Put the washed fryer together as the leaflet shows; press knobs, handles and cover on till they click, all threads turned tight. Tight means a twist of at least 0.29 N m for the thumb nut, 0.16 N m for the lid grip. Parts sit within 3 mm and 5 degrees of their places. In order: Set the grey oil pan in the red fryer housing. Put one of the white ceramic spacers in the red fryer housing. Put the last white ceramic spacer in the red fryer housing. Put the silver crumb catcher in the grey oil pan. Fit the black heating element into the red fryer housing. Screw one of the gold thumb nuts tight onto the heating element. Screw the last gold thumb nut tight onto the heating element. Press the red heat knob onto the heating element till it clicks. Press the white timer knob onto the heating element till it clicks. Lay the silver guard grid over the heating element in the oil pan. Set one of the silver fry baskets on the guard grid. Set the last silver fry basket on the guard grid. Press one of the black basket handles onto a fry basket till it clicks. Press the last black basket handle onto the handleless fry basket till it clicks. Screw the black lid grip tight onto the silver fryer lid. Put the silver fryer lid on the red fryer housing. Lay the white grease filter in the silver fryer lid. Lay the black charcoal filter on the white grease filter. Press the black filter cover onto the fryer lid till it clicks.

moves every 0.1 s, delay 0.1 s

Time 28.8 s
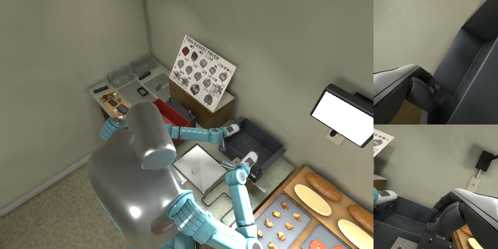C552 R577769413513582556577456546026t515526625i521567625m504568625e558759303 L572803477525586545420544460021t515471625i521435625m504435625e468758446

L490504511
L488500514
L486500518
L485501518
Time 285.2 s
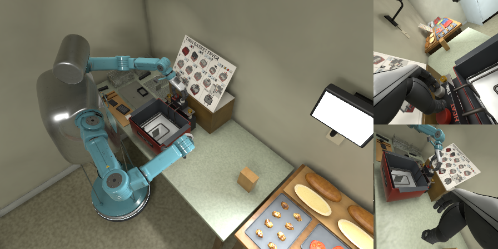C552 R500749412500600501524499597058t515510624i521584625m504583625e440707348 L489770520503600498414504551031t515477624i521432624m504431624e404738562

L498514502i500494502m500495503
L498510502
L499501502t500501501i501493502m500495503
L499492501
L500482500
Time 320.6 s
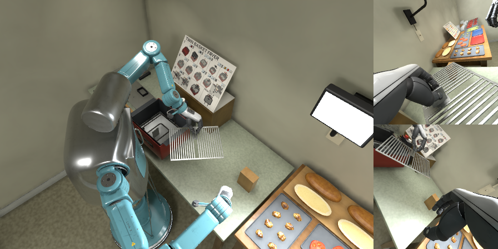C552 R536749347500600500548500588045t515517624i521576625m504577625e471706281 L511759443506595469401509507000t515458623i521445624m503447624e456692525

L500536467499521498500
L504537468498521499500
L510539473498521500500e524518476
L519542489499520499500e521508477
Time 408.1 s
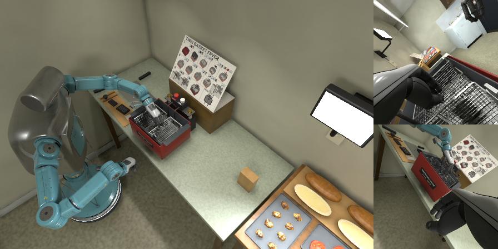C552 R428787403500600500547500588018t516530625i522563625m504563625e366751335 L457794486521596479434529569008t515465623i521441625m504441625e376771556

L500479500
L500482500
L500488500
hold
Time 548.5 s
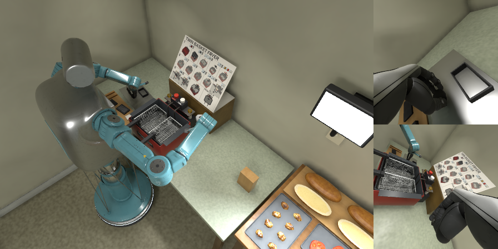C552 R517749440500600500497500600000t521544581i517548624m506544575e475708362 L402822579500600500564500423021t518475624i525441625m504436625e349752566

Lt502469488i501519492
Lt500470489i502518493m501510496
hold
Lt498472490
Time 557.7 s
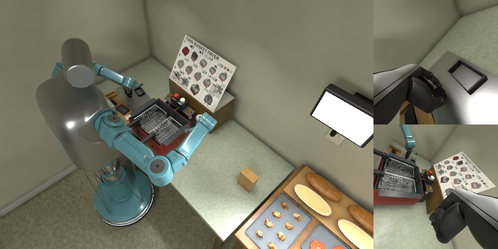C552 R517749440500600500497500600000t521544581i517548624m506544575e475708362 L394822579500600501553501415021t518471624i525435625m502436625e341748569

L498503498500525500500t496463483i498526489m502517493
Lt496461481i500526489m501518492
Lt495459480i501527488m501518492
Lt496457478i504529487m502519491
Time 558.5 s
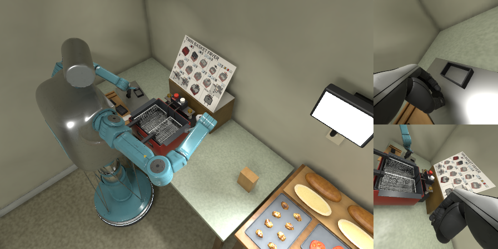C552 R517749440500600500497500600000t521544581i517548624m506544575e475708362 L395822579501600500516500401019t514471624i518441623m504434626e334744571

Lt509472486i502512495m500516494
Lt510487495i502505499m499507498
Lt507518509i502482509m498496503
L500500501500503499500i501482508m499496502
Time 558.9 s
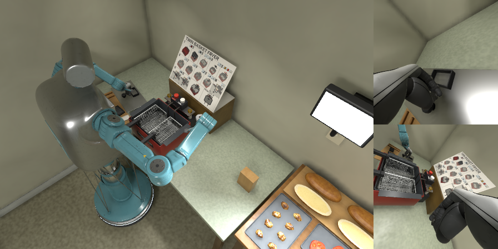C552 R517749440500600500497500600000t521544581i517548624m506544575e475708362 L394823579499600500494500400000t510449616i520457618m505442623e330741572

L500500501500511499500
L500500500500511500500
hold
hold
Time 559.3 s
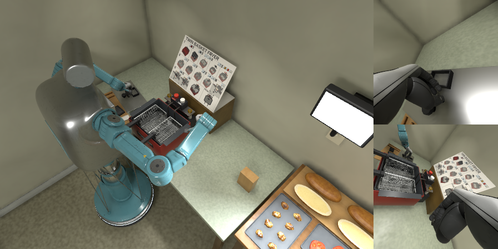C552 R517749440500600500497500600000t521544581i517548624m506544575e475708362 L394823579500600500483500401012t515466624i521440625m504439625e328739572

L500500500t500503500i500496500m500498500
Lt500508500i500489500m500492500
Lt500513500i499482499m500488500
Li499482499
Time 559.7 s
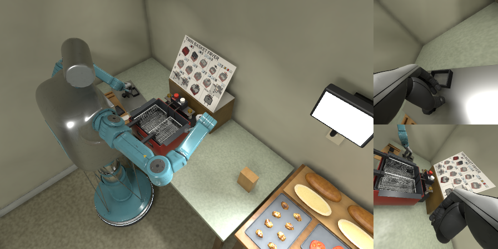C552 R517749440500600500497500600000t521544581i517548624m506544575e475708362 L394823579500600500483500402018t515470624i521437625m504436625e328739572

Li500485499m500494500
Li500491500
hold
L500499500i501498501
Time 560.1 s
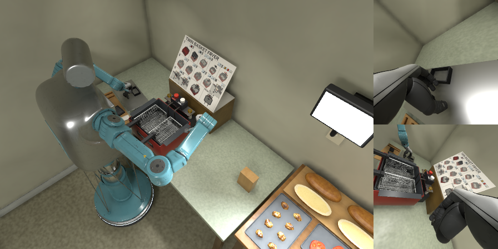C552 R517749440500600500497500600000t521544581i517548624m506544575e475708362 L394823579500600500483500401042t515480624i520420624m504426625e328739572

L500497500i501500501
L500493500i501502501
L500490500i500506501
L500487500i500506500
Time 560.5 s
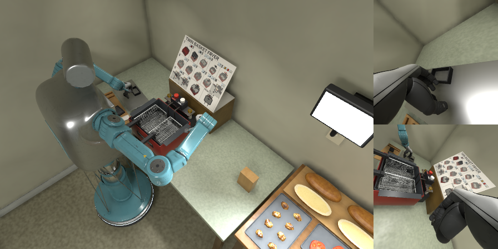C552 R517749440500600500497500600000t521544581i517548624m506544575e475708362 L394821579500600500483500401043t515481624i521419625m504426625e327739572

L496486500i500505500
L479489502
L466494503500498500500
L473498501500492500500
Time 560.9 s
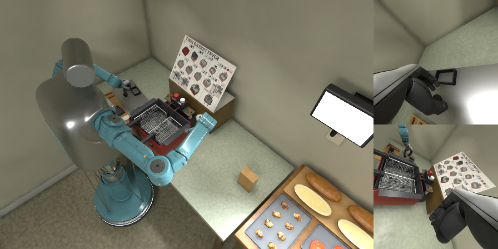C552 R517749440500600500497500600000t521544581i517548624m506544575e475708362 L391816579500600500483500402040t515481624i521425625m504426625e323735573

L490500500500482500500
L500500501500465500500e526514502
L502500501499451500500
L501500500500444500500
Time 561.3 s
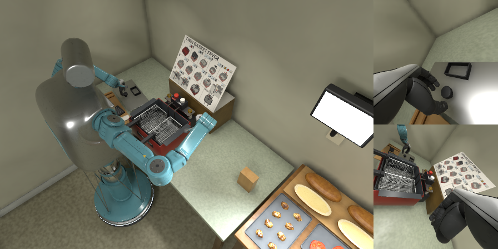C552 R517749440500600500497500600000t521544581i517548624m506544575e475708362 L384815580501600500511500401040t515481624i521425625m504426625e322736572

L499501499500445501500
L500500499500452501500e528515496
L500500500500460501500
L500499500500471501500
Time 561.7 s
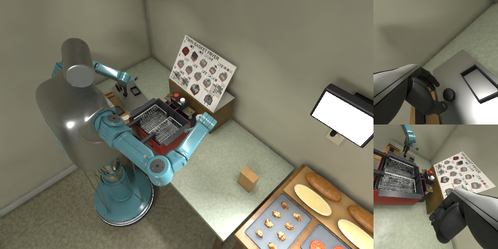C552 R517749440500600500497500600000t521544581i517548624m506544575e475708362 L384815580500600500577500436040t515481624i521425625m504426625e336744571

L500501500500481500500
L500506500500491500500
L500510500
L500512500500500500500
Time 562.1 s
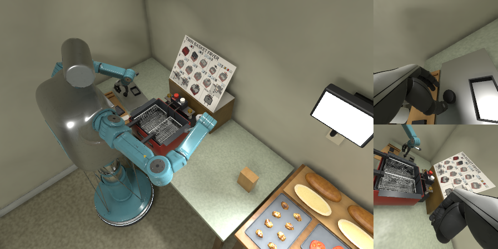C552 R517749440500600500497500600000t521544581i517548624m506544575e475708362 L384816580500600500593500463040t515481624i521425625m504426625e340747569

L500512500
L500510500
L500507500
L500504500
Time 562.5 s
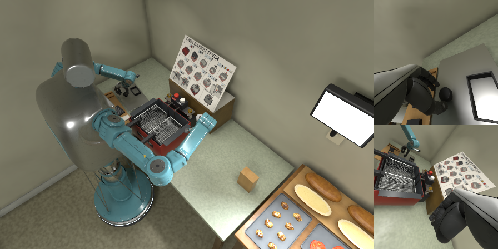C552 R517749440500600500497500600000t521544581i517548624m506544575e475708362 L384821580500600500593500464040t515481624i521425625m504426625e341749568

hold
hold
Li500501500
Lt500494500i500506500m500506500
Lt500489500i500512500m500512500
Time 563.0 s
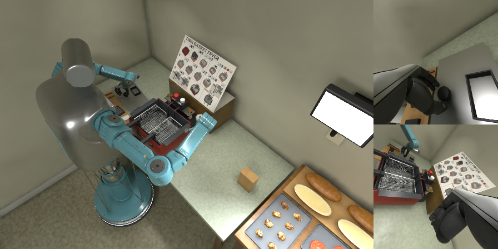C552 R517749440500600500497500600000t521544581i517548624m506544575e475708362 L384822580500600500593500463040t515481624i521426625m504426625e341749568

Lt500488500i500512500m500512500
Lt500495498i500502499m500499499
Lt502479492i499510495m500500497
Lt504466485i499519491m500504496
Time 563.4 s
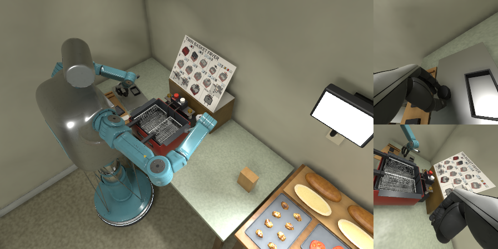C552 R517749440500600500497500600000t521544581i517548624m506544575e475708362 L384822580500600500593500463025t515474624i521434625m504434625e341749568

L500500500500501500500i499520492m500508497
L501499500500503500500t504470488i499525491m500509498
L501500501500509500500t504479489i499518493m501509498
L500501500500517500500t505478487i499521490m501510497
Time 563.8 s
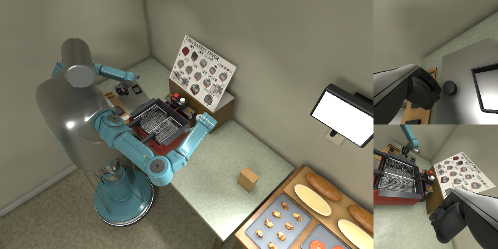C552 R517749440500600500497500600000t521544581i517548624m506544575e475708362 L384822580500600500592500460000t515451616i520444622m504443621e341749568

L500501499500519499500t500517508i502492503m500495504
L500501499500512500500t501518508i503494503
Li501495503
hold
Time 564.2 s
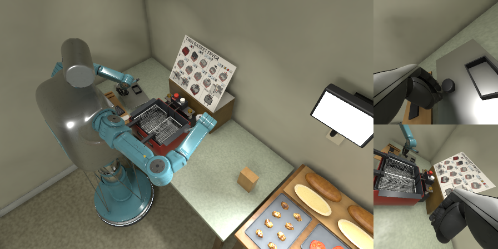C552 R517749440500600500497500600000t521544581i517548624m506544575e475708362 L384822580500600500582500442008t515463623i521439625m504440624e338748569

Lt500504501i500499501m500498501
Lt500508501i500494500m500493501
Lt500512500i500488499m500488500
Lt500512500i500489500m500489500
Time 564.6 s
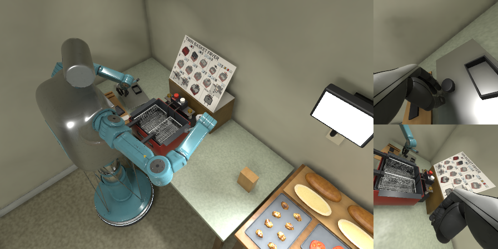C552 R517749440500600500497500600000t521544581i517548624m506544575e475708362 L384822580500600500582500442020t515471625i521436626m504435626e338748569

Li500492500
Lm500497500
hold
hold
hold
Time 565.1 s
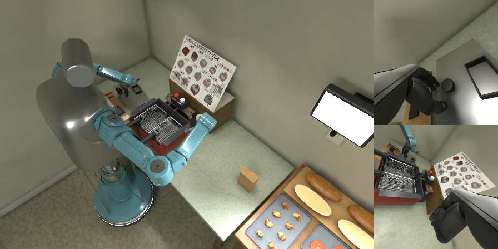C552 R517749440500600500497500600000t521544581i517548624m506544575e475708362 L384822580500600500582500442040t515481625i521426626m504426625e338748569

L500499500
L500498500
L500494500
L500491500
L500487500
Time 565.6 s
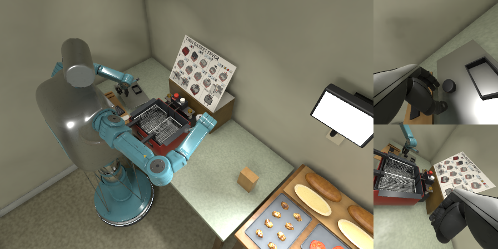C552 R517749440500600500497500600000t521544581i517548624m506544575e475708362 L384821580500600500582500442040t515481625i521426626m504426625e338748569

L500485501
L506488512
L513493524
L512498521500494500500
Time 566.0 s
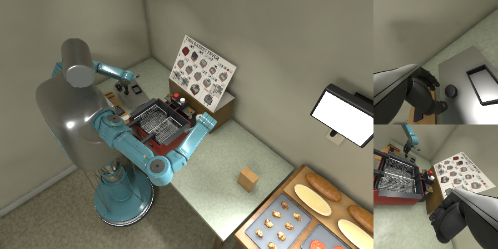C552 R517749440500600500497500600000t521544581i517548624m506544575e475708362 L385815583500600500582500442040t515481625i521426626m504426625e338746570

L506499509500487500500
L501500501500484500500
L499501500500485500500
L499504500500490500500
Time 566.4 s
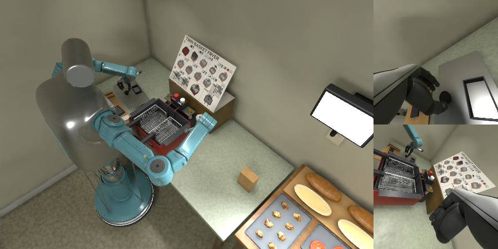C552 R517749440500600500497500600000t521544581i517548624m506544575e475708362 L388815587500600500591500458040t515481625i521426626m504426625e343746570

L500508500
L500512500
L500513500
L500511500e503501499
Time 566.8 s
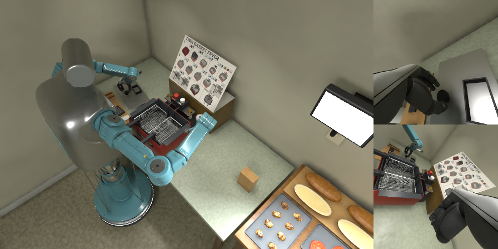C552 R517749440500600500497500600000t521544581i517548624m506544575e475708362 L387819587500600500593500464040t515481625i521425626m504426625e344748569

L500508500
L500504500
hold
hold
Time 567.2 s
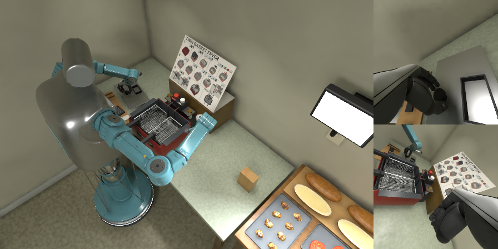C552 R517749440500600500497500600000t521544581i517548624m506544575e475708362 L387822587500600500593500463040t515481625i521425626m504426625e345749568

L501500499t500497500i500502500m500502500
Lt500491500i500508500m500507500
L501501500500502500500t500487500i500512500m500512500
L500501500500505500500t500494499i500503499m500502499
L500501500500513500500t502478493i499513496m500506498
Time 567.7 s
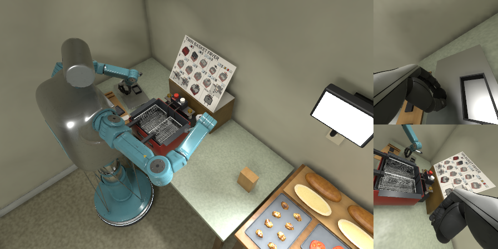C552 R517749440500600500497500600000t521544581i517548624m506544575e475708362 L388822587500600500592500462027t515474625i521432626m504433626e345749568

L500502500500519500500t504460481i499525489m500511494
L499502500500519500500t505456477i499530487m500515494
L499502500500517500500t504456476i499532486m501515494
L500502500500516500500t502455474i500534485m501515494
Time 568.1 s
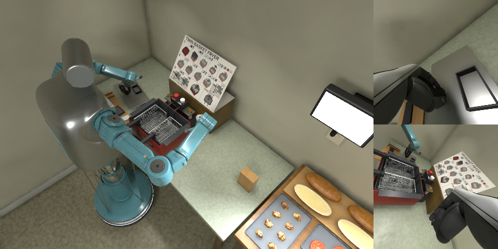C552 R517749440500600500497500600000t521544581i517548624m506544575e475708362 L388822587500600500580500440023t519470624i518431625m503433624e342748569

L500502500500515500500m502515494
L500502500500510499500t499456474i501534484m502514494
hold
Lt496456475i501535484
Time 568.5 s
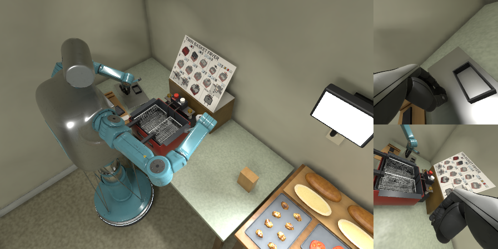C552 R517749440500600500497500600000t521544581i517548624m506544575e475708362 L388822587500600500569500428021t524469623i520431625m503435624e339747570

hold
L501502500500503500500t494456474
L500502500500512500500
L500502500499519500500t493456474e490492504
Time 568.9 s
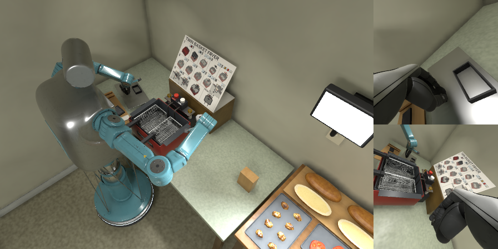C552 R517749440500600500497500600000t521544581i517548624m506544575e475708362 L388822587500600501567501426021t524469623i519431625m503435624e339747570

L500502500499515500500
Lt490456475
hold
hold
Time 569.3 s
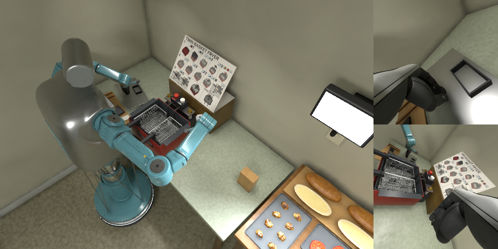C552 R517749440500600500497500600000t521544581i517548624m506544575e475708362 L388822587500600500555500416021t525469623i518431625m503436624e336744571

Lt488456474
Lt490457476
Lt495478492i501518495m501506498
Lt501500500i500500501m500500501
Lt500501500i500499500m500499500
Lt499501500i500499500m500498500
Lt498502499i500499499m500498499
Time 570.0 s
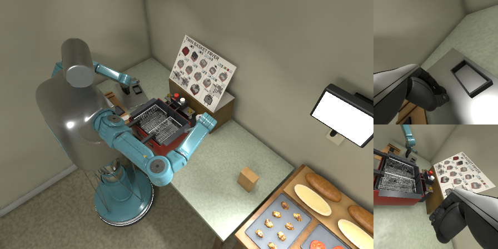C552 R517749440500600500497500600000t521544581i517548624m506544575e475708362 L388822587500600500554500416024t527471624i518429626m503435625e336744571

Lt498503500i500498500m500497500
Lt494509501i501494500m501493501
Lt492508501i502493500m501492501
Lt492505501i502496500m501495501
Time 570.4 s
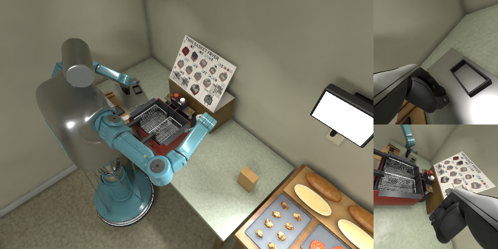C552 R517749440500600500497500600000t521544581i517548624m506544575e475708362 L388823587500600500554500416031t524475623i518426625m503431624e336745571

Li502501500m501500500
L500498500t497500500i501504500
L500495500i501505500
L500487500
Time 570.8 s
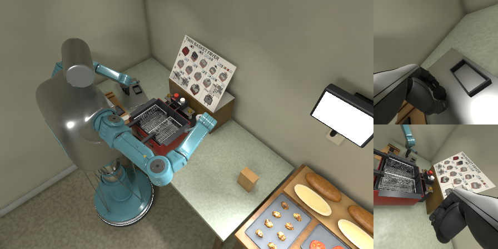C552 R517749440500600500497500600000t521544581i517548624m506544575e475708362 L388823587500600500554500416039t516480624i521424625m504427625e336744571

L500478500
L500479500t499500500
hold
hold
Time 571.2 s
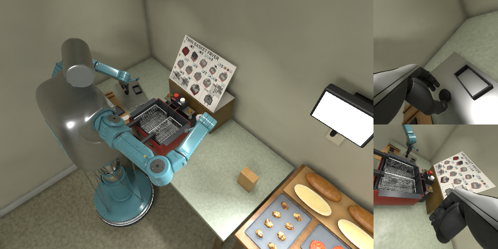C552 R517749440500600500497500600000t521544581i517548624m506544575e475708362 L388815587500600500554500416037t516480624i521427625m504427625e334742572

L500500500
L500500500t500501500i500499500m500499500
L500498500500503500500t500503500i500497500m500496500
L500496501500507500500
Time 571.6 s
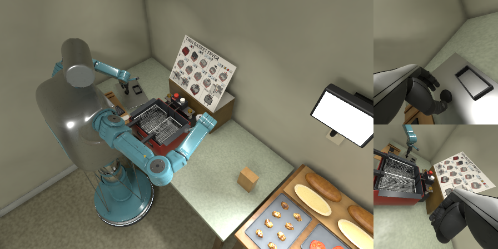C552 R517749440500600500497500600000t521544581i517548624m506544575e475708362 L388815587500600500554500416038t515480624i521427625m504427625e334741572

L500494501500513500500
L500492501500520500500
L500493500500525500500
L500496500500527500500e481485502
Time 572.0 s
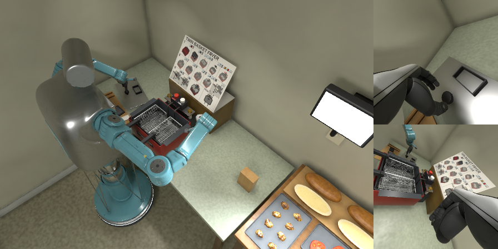C552 R517749440500600500497500600000t521544581i517548624m506544575e475708362 L388812587500600500533500406043t515482624i521424625m504423625e330739573

L500498500500527500500
L500499500500527500500
L500500500500527499500
L500500500500527499500
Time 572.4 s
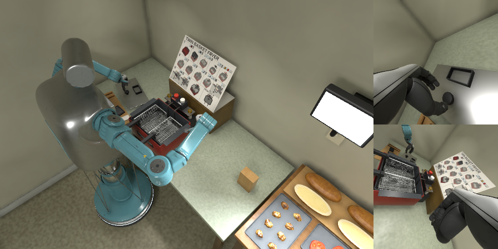C552 R517749440500600500497500600000t521544581i517548624m506544575e475708362 L388811587500600500493500400043t515482624i521424625m504423625e322733573

L500500501500526500500
L500500501500526500500
L500500500500527500500
L500500500500527500500
